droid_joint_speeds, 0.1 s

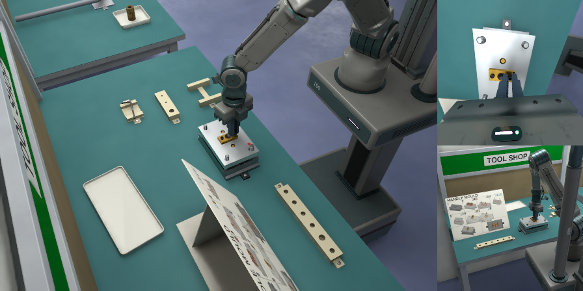R joints -25 39 -32 115 36 36 44, 518 -3 93, 0 1 -100, -97 -25 0, 8. Torso joints 557. Base. Camera 884 725 943, -26 -61 -75, -91 41 -1

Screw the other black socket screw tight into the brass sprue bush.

[-0.34, 0.13, -0.44, 0.06, 0.50, 0.08, 1.67, 1.00, 0.000, 0.000, 0.000, 0.00]
